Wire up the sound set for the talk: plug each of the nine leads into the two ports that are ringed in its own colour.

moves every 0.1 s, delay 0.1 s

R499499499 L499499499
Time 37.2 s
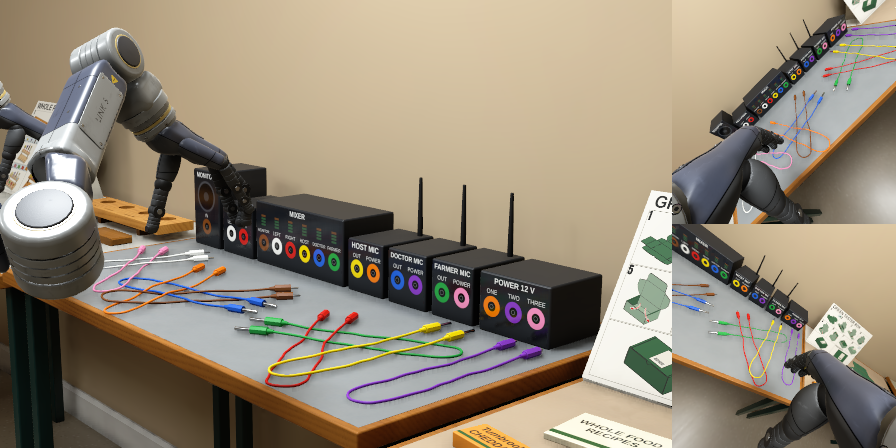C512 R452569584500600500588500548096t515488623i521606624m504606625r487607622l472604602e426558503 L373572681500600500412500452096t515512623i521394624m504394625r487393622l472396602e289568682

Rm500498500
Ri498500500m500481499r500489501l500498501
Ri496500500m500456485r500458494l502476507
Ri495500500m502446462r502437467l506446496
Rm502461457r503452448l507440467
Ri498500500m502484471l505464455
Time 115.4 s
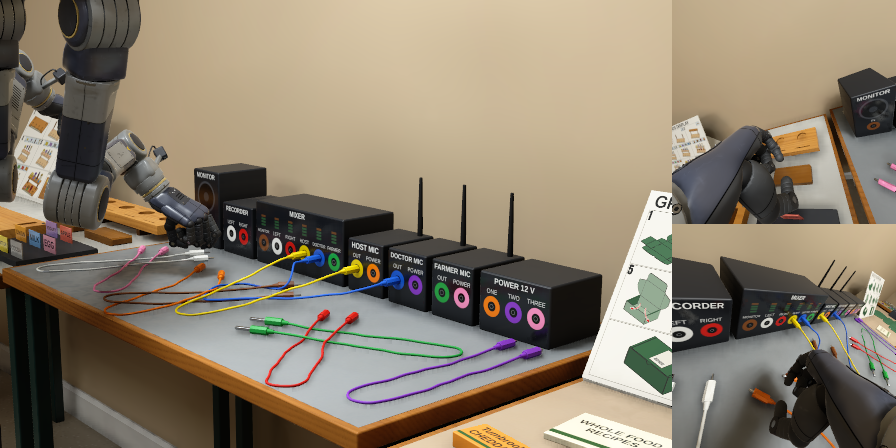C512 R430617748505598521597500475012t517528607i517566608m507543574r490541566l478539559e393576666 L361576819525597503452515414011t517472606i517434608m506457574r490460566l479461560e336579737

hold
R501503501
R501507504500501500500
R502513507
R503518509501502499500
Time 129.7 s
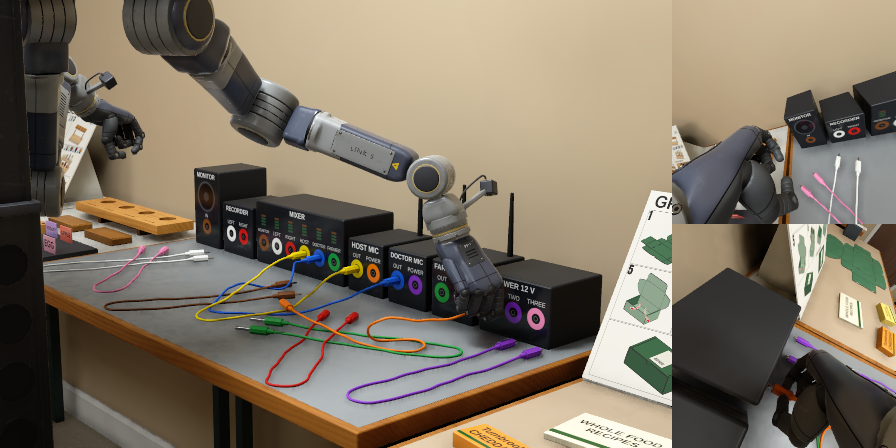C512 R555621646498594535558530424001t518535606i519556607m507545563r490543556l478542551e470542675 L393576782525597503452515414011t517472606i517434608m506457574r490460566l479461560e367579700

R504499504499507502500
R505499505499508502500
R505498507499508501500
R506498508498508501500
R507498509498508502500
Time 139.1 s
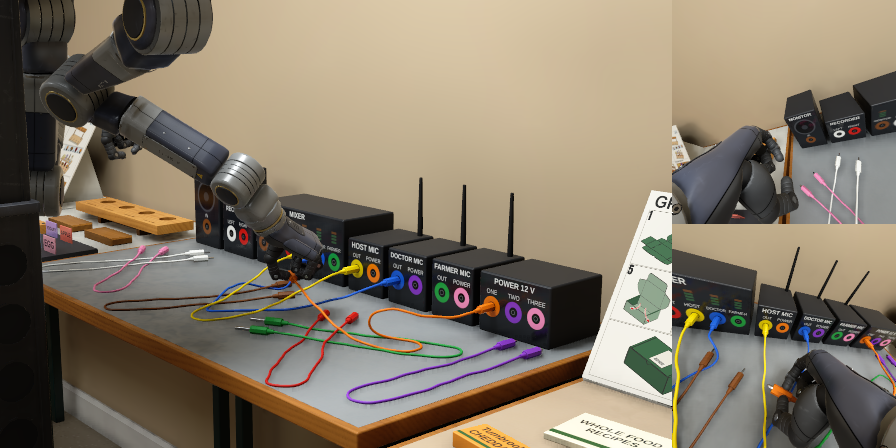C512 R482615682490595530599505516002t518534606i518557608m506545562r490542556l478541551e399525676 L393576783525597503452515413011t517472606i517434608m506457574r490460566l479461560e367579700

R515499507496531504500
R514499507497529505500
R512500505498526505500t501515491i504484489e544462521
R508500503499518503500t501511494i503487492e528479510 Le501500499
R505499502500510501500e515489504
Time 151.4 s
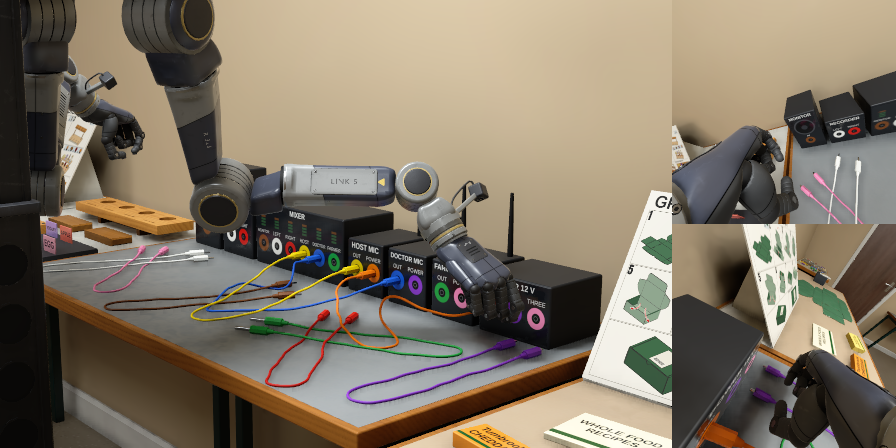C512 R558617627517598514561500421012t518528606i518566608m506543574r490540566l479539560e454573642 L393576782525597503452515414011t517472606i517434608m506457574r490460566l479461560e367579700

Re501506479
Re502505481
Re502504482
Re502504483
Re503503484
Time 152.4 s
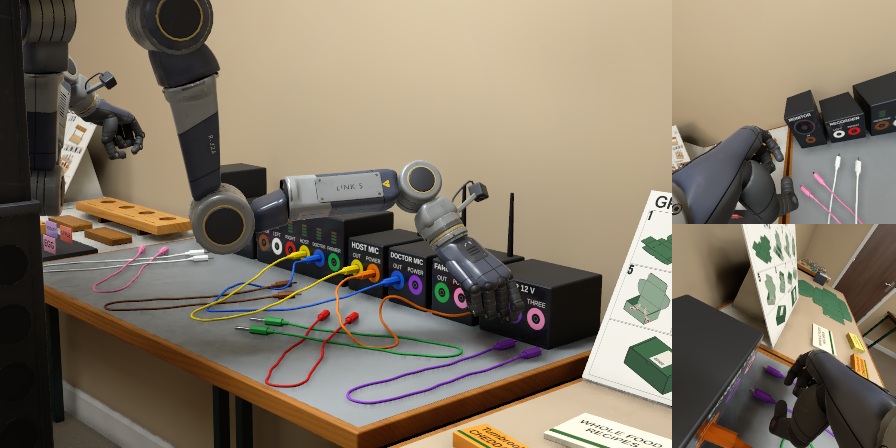C512 R558618627517598514561500421012t518528606i518566608m506543574r490540566l479539560e456577624 L393576782525597503452515414011t517472606i517434608m506457574r490460566l479461560e367579700

hold
hold
R502503501
R504507503
R506513505
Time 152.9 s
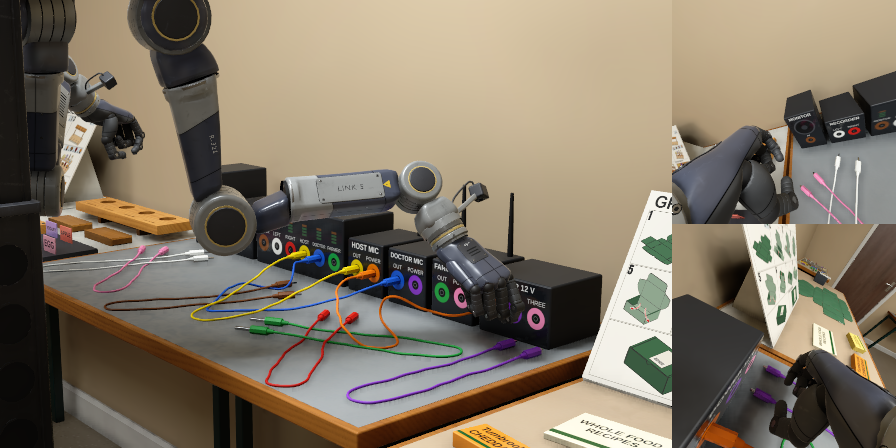C512 R559619627517598514561500421012t518528606i518566608m506543574r490540566l479539560e457577624 L393576782525597503452515414011t517472606i517434608m506457574r490460566l479461560e367579700

R508517506499501500500
R507517505
R504515503
R501512501
R500509500
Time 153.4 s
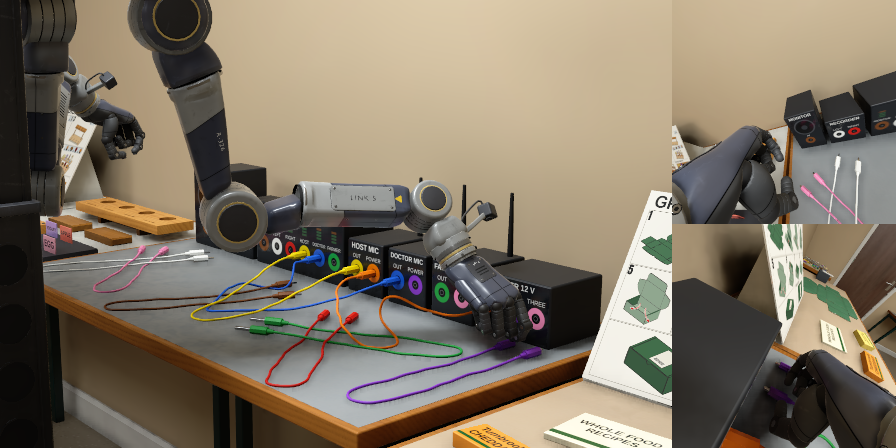C512 R562627630517598513560500420012t518528606i518566608m506543574r490540566l479539560e461576625 L393576783525597503452515414011t517472606i517434608m506457574r490460566l479461560e367579700

R500507499
R500504499
hold
hold
Rt500504500i500496500
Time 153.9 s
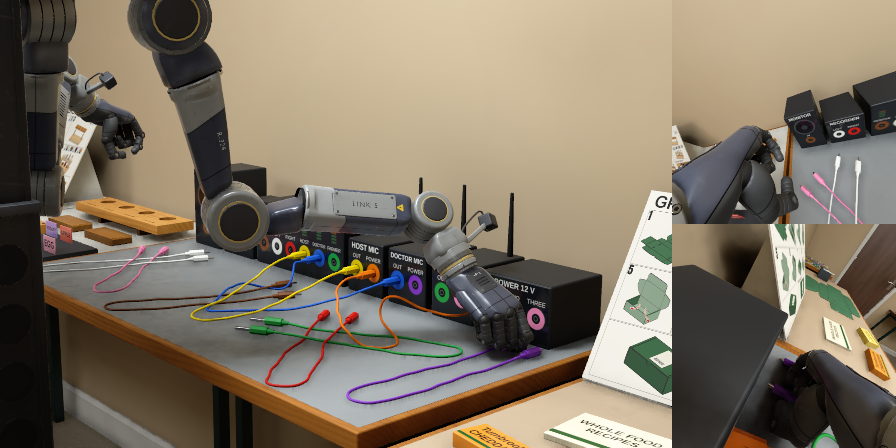C512 R563630630517598513560500420012t518528606i518566608m506543574r490540566l479539560e461576625 L393576782525597503452515414011t517472606i517434608m506457574r490460566l479461560e367579700

Rt500505500i500495500
hold
R499500500i501495500
Rt500501500i501495500
Rt500501500i501495500
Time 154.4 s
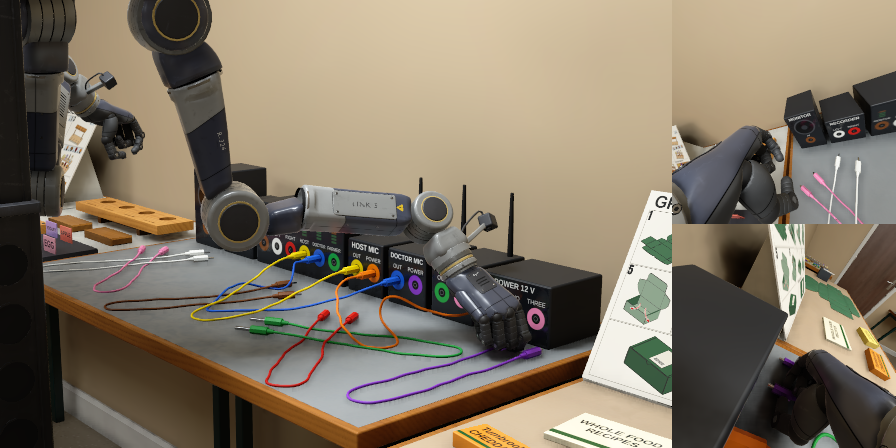C512 R563630630517598513560500420003t518533606i518559608m506543574r490540566l479539560e461576625 L393576782525597503452515414011t517472606i517434608m506457574r490460566l479461560e367579700

Rt500502498i500496498
Rt501512493i502488492m500500498r500501498l501501498
Rt503521487i504481486m500500497r500500497l501500497
Rt503523486i505480485m500500497r500500497l501500497
Rt503524486i505478485m500500497r500500497l501500497
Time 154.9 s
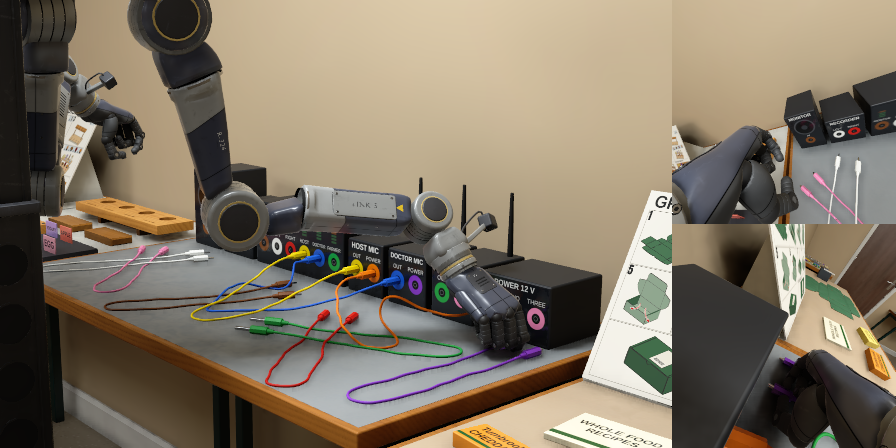C512 R563630630517598513560500420000t518535605i519557607m506543571r490540563l479539557e461576625 L393576782525597503452515414011t517472606i517434608m506457574r490460566l479461560e367579700

R499496499m500500497r500500497
R499493499t503523485i505477484m500500497r500500497l500500498
R499487499i505477483m500500497r500500497l500500498
R498480500
R493474502501500500500m500500497r500501498l500501498
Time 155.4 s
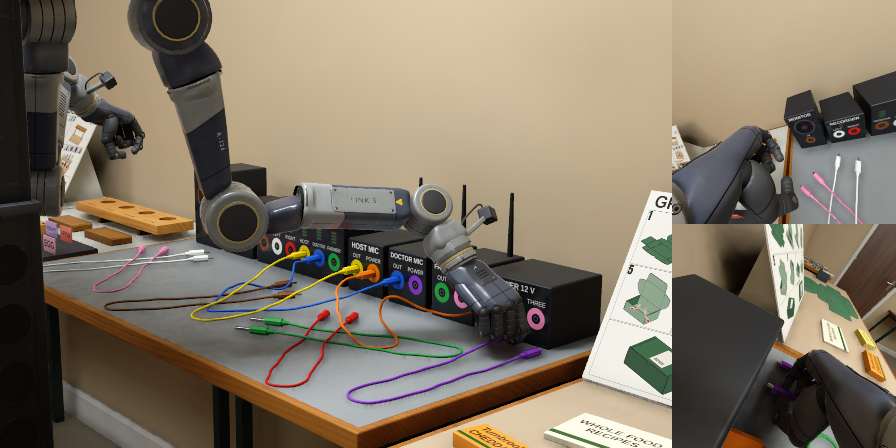C512 R562625630517598513560500420000t518536606i519557608m506544566r490540559l479539554e460576625 L393576782525597503452515414011t517472606i517434608m506457574r490460566l479461560e367579700

R486470504502500501500
R476470506502500502500
R467472509503500503500i505477482m500501498r500501498l500501499
R461477514504499503500
R458482517504499504500
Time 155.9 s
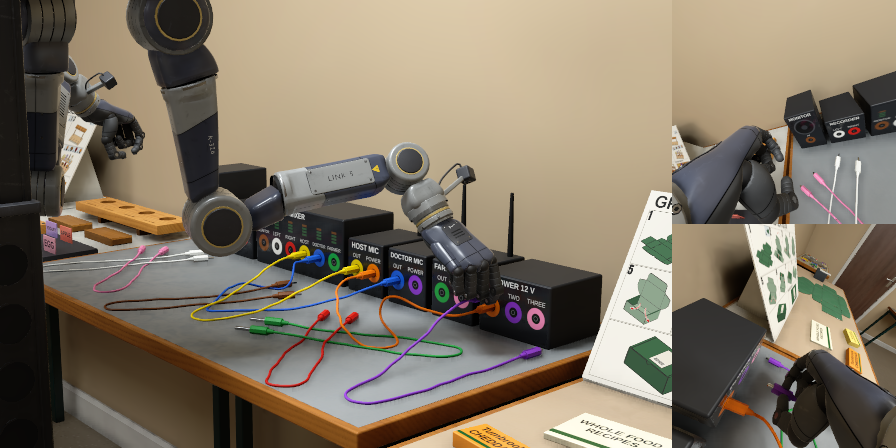C512 R548610635514597518560506421000t518536606i519557608m506544563r490542556l478541552e452578623 L393576782525597503452515414011t517472606i517434608m506457574r490460566l479461560e367579700

R457488522505499505500r499502499l500501499
R458493526506499505500
R460499530506499505500
R462504533505499505500
R467509536505499505500
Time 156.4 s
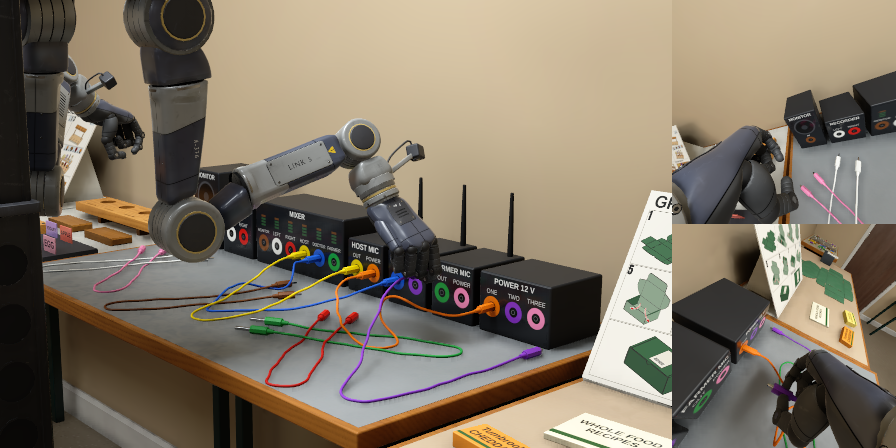C512 R526607650506596527561518423000t518536606i519557608m506545563r490543556l478542551e443579619 L393576782525597503452515414011t517472606i517434608m506457574r490460566l479461560e367579700

R472513537505499505500
R478516535505498505500
R484516531504498504500
R489512522503499503500
R493507513
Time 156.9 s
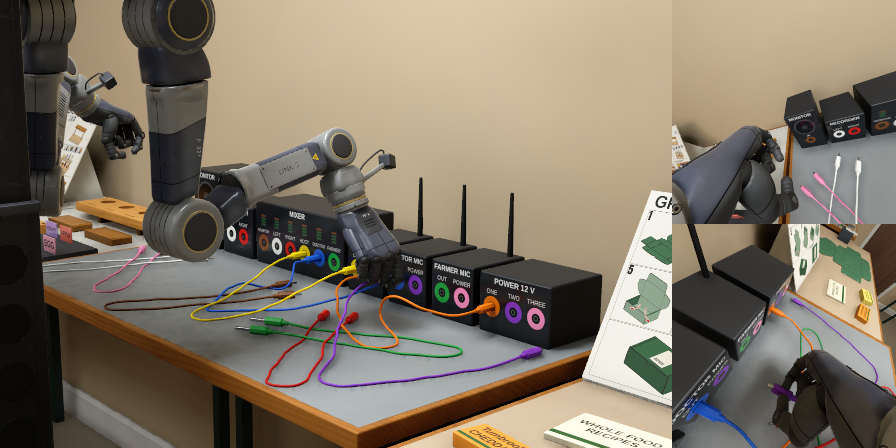C512 R515615668499594534561528426000t518536606i519557608m506545563r490543556l478542551e443579619 L393576783525597503452515414011t517472606i517434608m506457574r490460566l479461560e367579700

hold
R499500501501500500500
hold
hold
R500500498
hold
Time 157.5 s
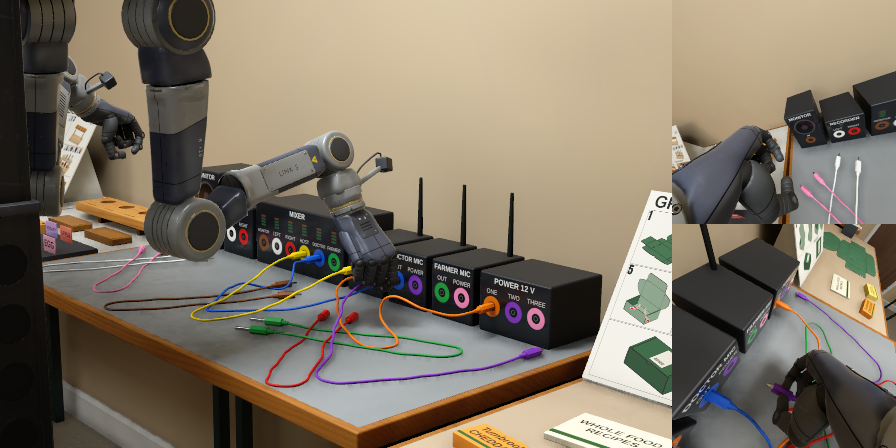C512 R515615670498593535561529426000t518536606i519557608m506545563r490543556l478542551e443579619 L393576783525597503452515414011t517472606i517434608m506457574r490460566l479461560e367579700

R502501501
R505502504
R511505508
R517509513500501500500
R520510515
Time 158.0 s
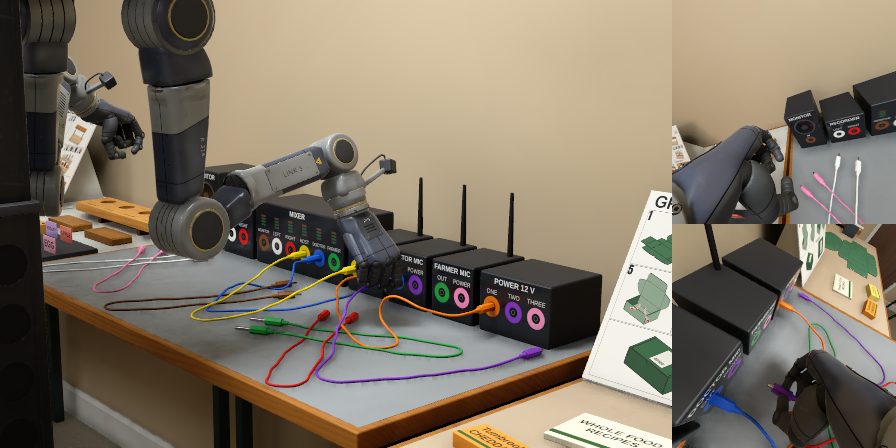C512 R518617673498594535561529426000t518536606i519557608m506545563r490543556l478542551e447578623 L393576782525597503452515414011t517472606i517434608m506457574r490460566l479461560e367579700

R519508514
R514505511
R508502506
R504500503
R504499503
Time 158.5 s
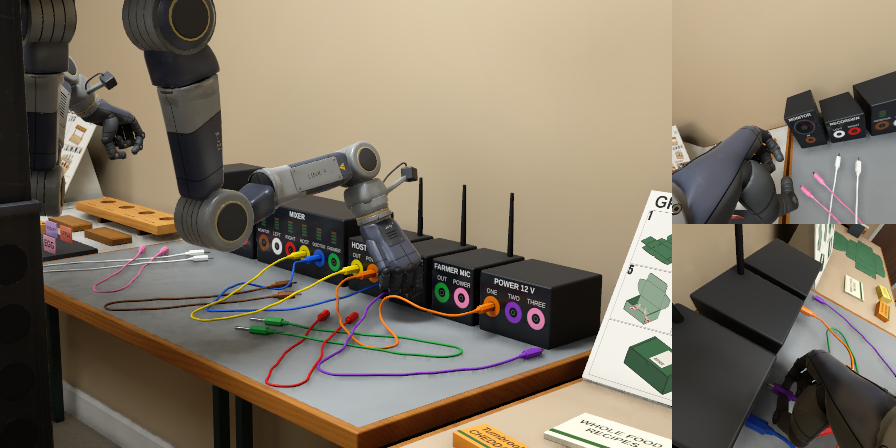C512 R526621679498594535560529425000t518536606i519557608m506545563r490543556l478542551e453577628 L393576783525597503452515414011t517472606i517434608m506457574r490460566l479461560e367579700

R505499504500503501500
R505499505499506502500
R505499505499508502500
R505498505499508501500
R507498506499508501500
